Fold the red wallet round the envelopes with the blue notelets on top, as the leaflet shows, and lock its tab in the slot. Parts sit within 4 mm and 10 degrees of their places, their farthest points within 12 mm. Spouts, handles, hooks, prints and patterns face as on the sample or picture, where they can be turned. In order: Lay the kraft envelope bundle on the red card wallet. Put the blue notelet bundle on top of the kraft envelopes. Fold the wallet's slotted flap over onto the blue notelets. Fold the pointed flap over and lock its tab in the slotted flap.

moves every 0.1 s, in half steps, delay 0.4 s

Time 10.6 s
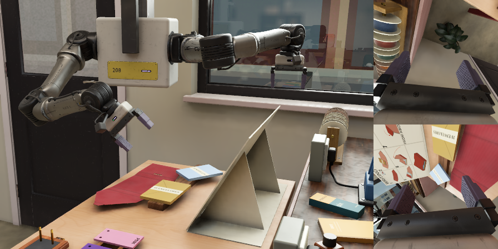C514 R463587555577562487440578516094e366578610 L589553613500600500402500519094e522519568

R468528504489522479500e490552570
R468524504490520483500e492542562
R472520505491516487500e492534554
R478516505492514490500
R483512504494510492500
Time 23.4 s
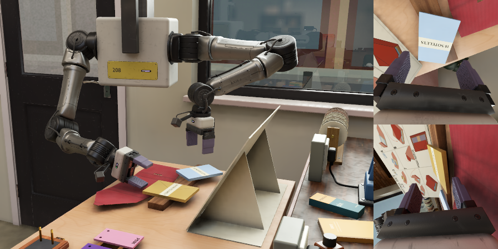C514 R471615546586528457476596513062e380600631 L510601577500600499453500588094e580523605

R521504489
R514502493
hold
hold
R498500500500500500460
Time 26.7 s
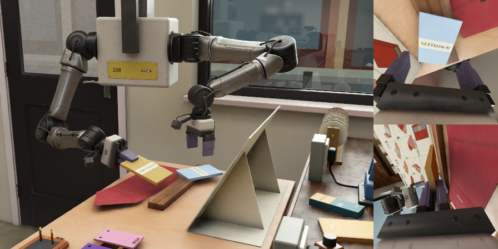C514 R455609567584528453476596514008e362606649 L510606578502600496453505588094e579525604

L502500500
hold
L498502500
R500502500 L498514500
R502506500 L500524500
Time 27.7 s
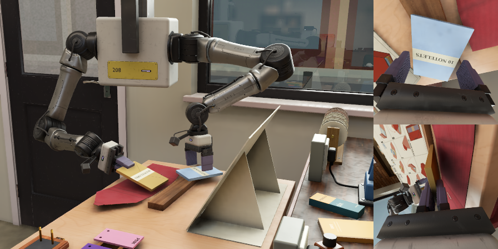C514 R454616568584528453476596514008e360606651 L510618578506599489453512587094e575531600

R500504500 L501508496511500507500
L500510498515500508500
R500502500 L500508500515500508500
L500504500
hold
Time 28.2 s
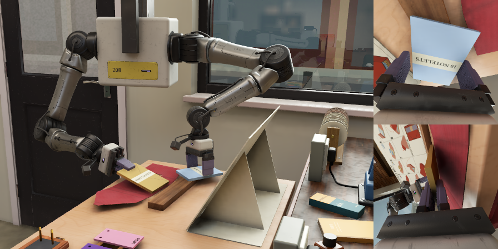C514 R454617568584528453476596514008e361606651 L511621577504600493453508588094e575531600

hold
R500500500500500500528 L500500500500500500497
hold
hold
hold
hold
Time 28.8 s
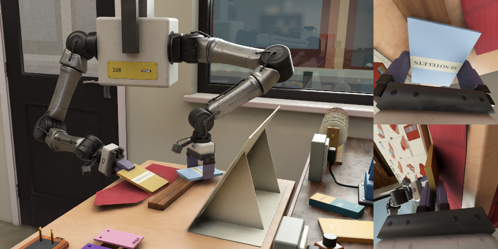C514 R454618568584528453476596514008e361606651 L511622577500600499453501588094e575531600

L500500500500500500497
hold
hold
R500502500504498507500 L500494500
R502508499512498519500 L500482500
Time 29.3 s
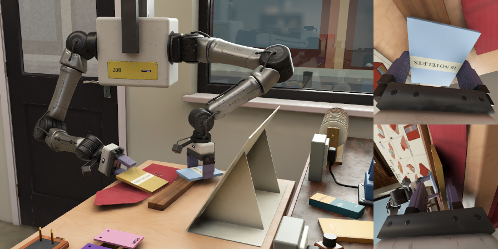C514 R454618568584528453476596514036e361606651 L511622577500600500453501588091e575531600

R505510497515500529500 L500472498
R505510497518500534500 L502468499
R500508498519500532500 L500474500
R494508500515500529500 L498486500
R491506504512500519500
R487502509506500510500
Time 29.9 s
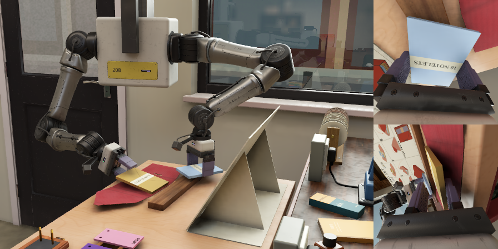C514 R454619568579544457462590521036e364606648 L511618577500600500453501588091e577529601

R484502513
R481500512
R476496512
R474486514
R478484513
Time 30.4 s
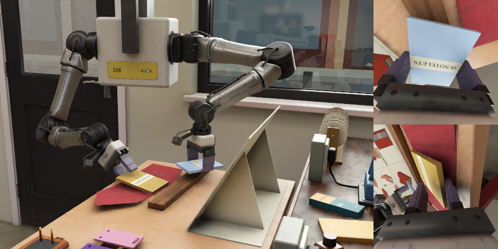C514 R452621569569561462447579530036e364605645 L511615577500600499453501588091e577529602

R488490507
hold
hold
hold
hold
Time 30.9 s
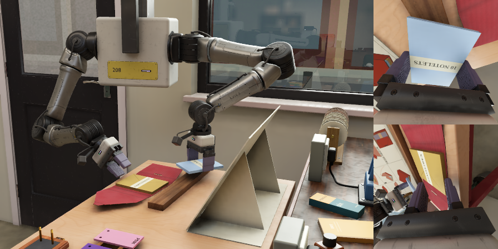C514 R447618572569561462447579530036e359604648 L511615577500600500453500588091e577529602

R509498537500498498514 L464502489500522500500
R518496573497494495500 L425502477500544500500
R532498591496488491500e490514549 L404504473500556500500e419500419
R544498586495482486500 L406504474500556500500e416500427
R555496582494480484500 L409502470500556500500e414496433
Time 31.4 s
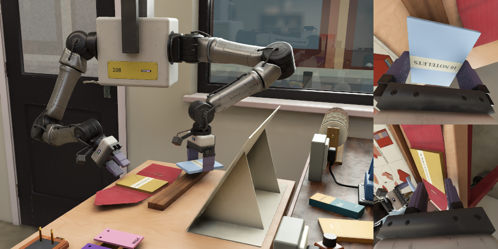C514 R447618575570561463447579530036e359605650 L509616576500600500457501590091e575529600

R557496583492480483500 L410502471500556500500
R554498586494482484500 L410504473500556500500
R548498580495482486500 L410502473500554500500
R530498551496488491500 L414506474500552500500
R512498518 L425510477500546500500
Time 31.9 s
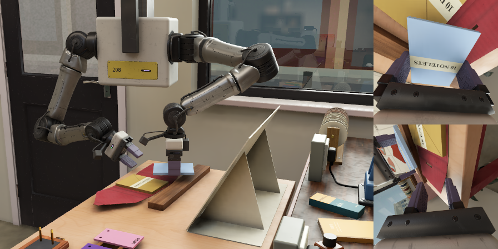C514 R459617598581550471453586518047e358609661 L484617568500600500507500600091e553529581

L453522484500530502500
L477532492500514502500
L496532499
L500522500
hold
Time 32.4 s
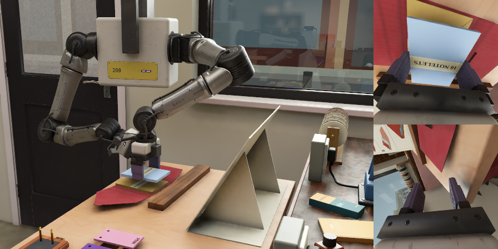C514 R465617609587544476458590512050e360610666 L464619562500600500547500588091e534531572

hold
hold
hold
L502498500
L500494500
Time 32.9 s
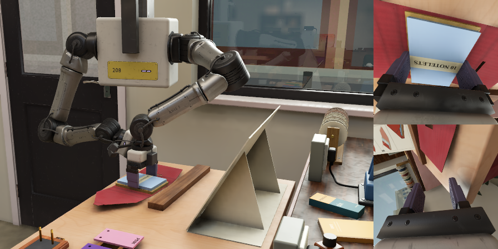C514 R466617609587544476458590512050e359610666 L464624562500600500549500587091e532535572

L499476496e499480498
L495462488
L481470460
L470490432
L463504420
L467510428
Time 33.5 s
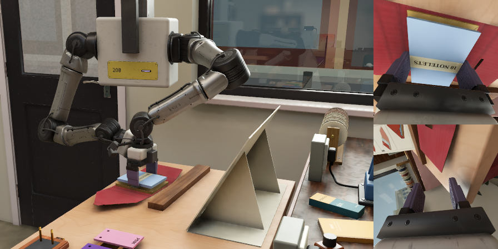C514 R466617609587544476458590512050e359610666 L463620561500600500549500587091e533531571

L479516453
L492522482e478510496
L499522498
L502516500
L500508500
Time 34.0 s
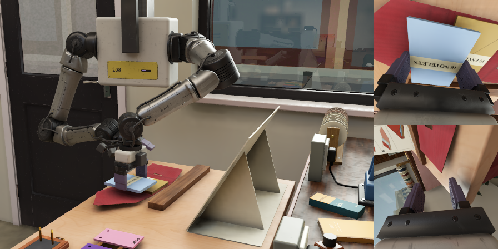C514 R465617609587544476458590512050e359610666 L456621544500600500549500587091e523534569

hold
hold
hold
L506492510500500500495
L511486521
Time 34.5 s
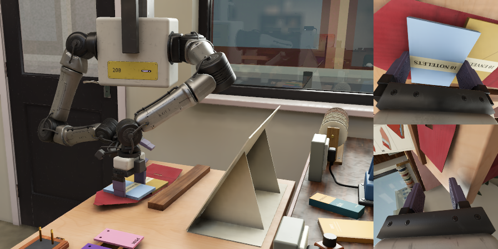C514 R466617609587544476458590512050e359610666 L456624544500600500549500587091e521536569

L518488536
L523494545
L525498554
L525500554
L521506547
L516510535e514496503
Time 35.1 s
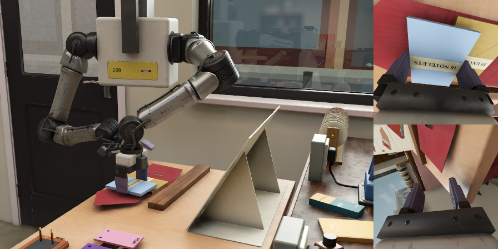C514 R466617609587544476458590512050e359610666 L458622550500600499548501587091e526534570

L510512519e504498501
L504508507e500502500
Le500504500
L500502500
hold
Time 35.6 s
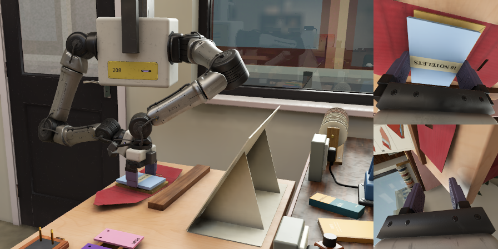C514 R466617609587544476458590512050e359610666 L464623561500600500549501587091e532533571

hold
L500500500500500500510
hold
hold
hold
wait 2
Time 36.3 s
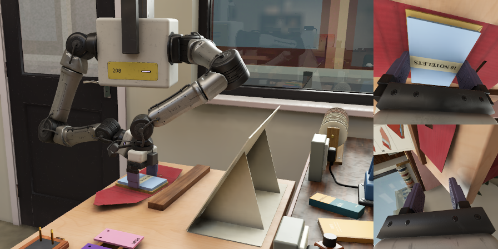C514 R466617609587544476458590512050e359610666 L464624562500600499549501587091e532534571

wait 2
R500502498 L498480500
L497462495
R500500498 L488468474
L478486451
L469498436
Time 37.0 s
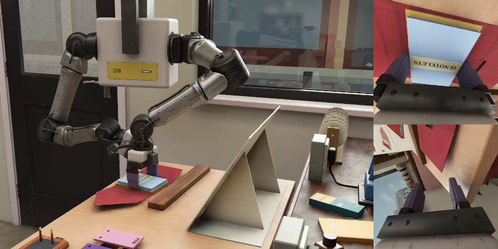C514 R466617609587544476458590512050e359610666 L464623562500600500549500587094e532533571

L468502432
L476510442
L482516458
R500500500 L491518479e476506496
L497518495e486506498
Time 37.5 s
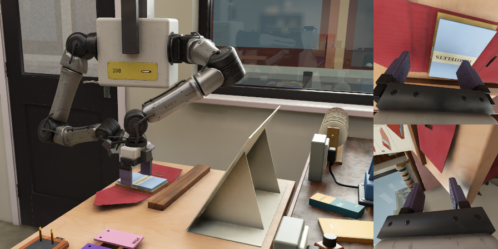C514 R465617608587544476458590512050e360610665 L458619549500600500549500587094e526532570

L500516500
L500514500500500500500
L500514500
hold
hold
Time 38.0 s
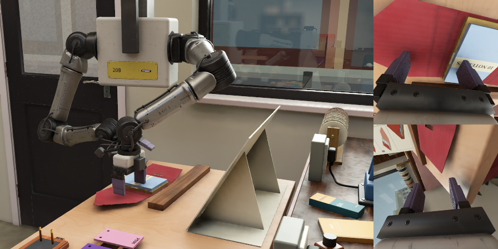C514 R466617608587544476458590512050e359609665 L456623544500600500549500587094e521535569

R514504495
R525510492
R532508490
R525506492
R522502493
